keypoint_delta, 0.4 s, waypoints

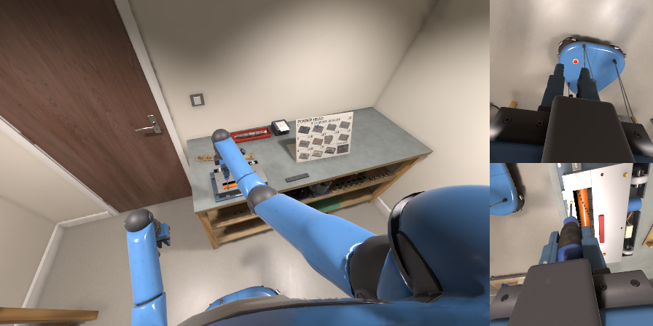R -96 703 553, 1 100 0, -29 0 96, 30. L -331 762 227, 0 100 0, 96 0 27, 22. Base. Head -16 49. Camera 1766, 0 76 65, 100 0 0

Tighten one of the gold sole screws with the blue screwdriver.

R501508500499499534500499467 L500500500
